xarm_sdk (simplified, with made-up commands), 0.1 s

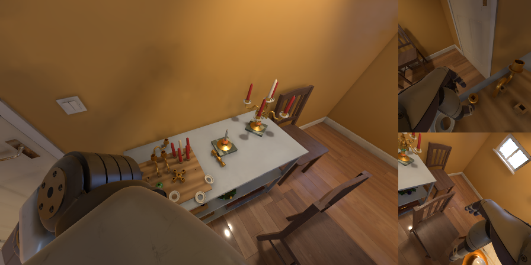R 487 -391 1321, 0 0 -100, 100 0 0, 96, tips 15 -12 123, 21 106 124, 4 106 125, -13 107 122, -28 104 102. L 70 463 866, 22 34 -91, 83 -56 0, 28, tips 15 -17 124, 15 -76 125, 7 -44 74, -10 -40 66, -21 -39 59. Base. Head 42 47. Camera 108 53 1606, 51 46 -73, 67 -74 0
right.set_servo_cartesian([487.2, -391.1, 1321.4, 179.9, -0.1, 90.0])
right.set_gripper_position(850)
right.move_thumb(14.9, -12.0, 123.1)
right.move_index(21.1, 105.6, 124.2)
right.move_middle(3.9, 106.3, 125.3)
right.move_ring(-12.6, 106.7, 121.6)
right.move_little(-28.1, 104.4, 102.2)
left.set_servo_cartesian([69.7, 463.2, 866.4, -179.7, -23.9, 55.8])
left.set_gripper_position(246)
left.move_thumb(15.0, -17.4, 124.0)
left.move_index(15.3, -76.3, 125.2)
left.move_middle(6.5, -43.9, 73.7)
left.move_ring(-9.7, -40.3, 65.7)
left.move_little(-21.4, -39.1, 59.5)
base.move(0.0, 0.0, 0.0)
head.move(42.3, 46.7)

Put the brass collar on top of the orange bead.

right.set_servo_cartesian([487.6, -390.6, 1321.0, 180.0, 0.0, 90.0])
left.set_servo_cartesian([66.6, 463.9, 864.8, -180.1, -23.8, 56.4])
left.set_gripper_position(243)
left.move_thumb(14.7, -17.8, 124.0)
left.move_middle(6.5, -43.9, 73.8)
left.move_ring(-9.8, -40.2, 65.3)
left.move_little(-21.1, -39.3, 59.1)
